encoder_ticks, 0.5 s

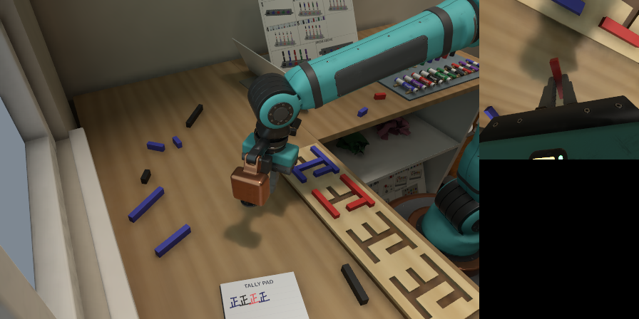R joints -55 6 103 0 71 -50, 428 526 71, 0 0 -100, -97 -26 0, 13. Base. Camera 92 987 644, 51 -56 -66, -74 -67 -1
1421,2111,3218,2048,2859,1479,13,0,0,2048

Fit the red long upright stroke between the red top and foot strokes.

1397,1995,3335,2046,2859,1749,0,0,0,2048
